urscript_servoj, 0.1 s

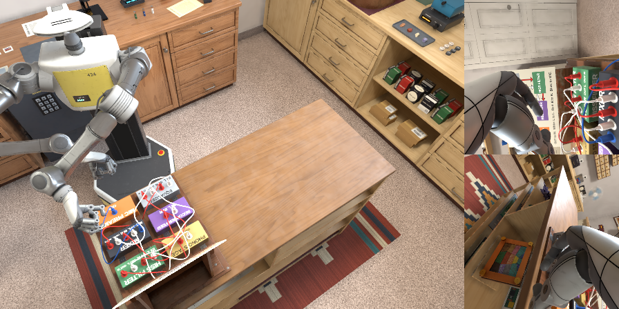R joints 84 52 -102 137 22 -38 27, 472 20 68, 51 10 -85, -18 98 1, 12, tips 16 31 122, 18 71 124, 7 47 80, -11 43 71. L joints 112 19 -113 82 65 -92 63, 739 54 211, 9 82 -56, -100 8 -4, 12, tips 16 -30 122, 18 -71 124, 6 -47 80, -11 -44 72. Torso joints 679. Base. Camera 1257 379 1288, -54 13 -83, 21 98 2
servoj([1.4699, 0.9035, -1.7729, 2.3948, 0.3904, -0.6604, 0.4626]) # right
rq_move(226) # right
set_thumb([0.016, 0.031, 0.122]) # right
set_index([0.018, 0.071, 0.124]) # right
set_middle([0.007, 0.047, 0.080]) # right
set_ring([-0.011, 0.043, 0.071]) # right
servoj([1.9491, 0.3379, -1.9724, 1.4343, 1.1302, -1.6024, 1.0951]) # left
rq_move(225) # left
set_thumb([0.016, -0.030, 0.122]) # left
set_index([0.018, -0.071, 0.124]) # left
set_middle([0.006, -0.047, 0.080]) # left
set_ring([-0.011, -0.044, 0.072]) # left
set_torso([0.679])
set_base([0.000, 0.000, 0.0000])

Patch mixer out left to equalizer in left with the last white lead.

servoj([1.4721, 0.9037, -1.7730, 2.3950, 0.3925, -0.6604, 0.4625]) # right
set_index([0.018, 0.071, 0.123]) # right
set_ring([-0.011, 0.043, 0.072]) # right
servoj([2.0174, 0.5007, -1.9489, 1.6763, 1.0695, -1.5348, 1.0671]) # left
set_thumb([0.017, -0.030, 0.122]) # left
set_index([0.018, -0.070, 0.124]) # left
set_middle([0.006, -0.047, 0.081]) # left
set_torso([0.678])
set_base([0.000, 0.000, -0.0007])
